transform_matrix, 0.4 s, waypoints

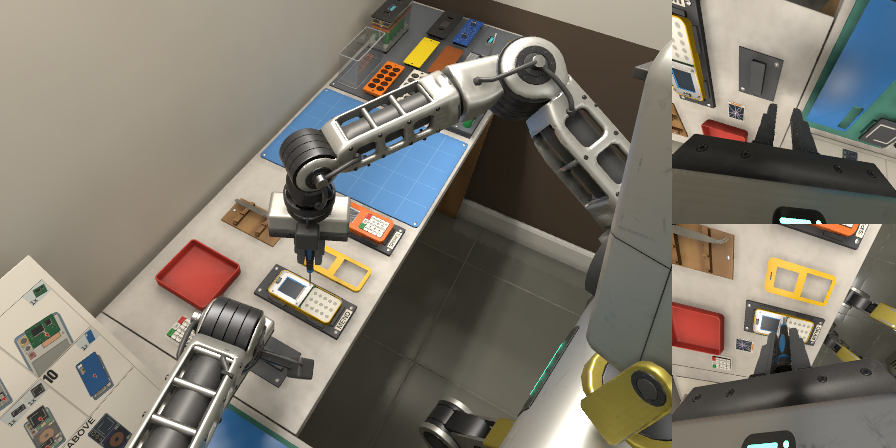R 463 -12 108, 1 0 -100, -79 -61 -1, 16. L 428 177 61, 20 -7 -98, -22 97 -11, 20. Base. Camera 160 307 759, 38 -48 -79, -76 -65 3
right matrix: 0.613 -0.790 0.006 0.463 -0.790 -0.613 0.005 -0.012 -0.001 -0.007 -1.000 0.108; gripper: 0.016
left matrix: -0.956 -0.216 0.196 0.428 -0.233 0.970 -0.068 0.177 -0.176 -0.110 -0.978 0.061; gripper: 0.020
base: 0.000 0.000 0.000

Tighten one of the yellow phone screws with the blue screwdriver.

right matrix: -0.197 -0.980 0.002 0.462 -0.980 0.197 0.000 -0.012 0.000 -0.002 -1.000 0.105; gripper: 0.000
left matrix: -0.957 -0.216 0.196 0.428 -0.233 0.970 -0.068 0.177 -0.175 -0.111 -0.978 0.061
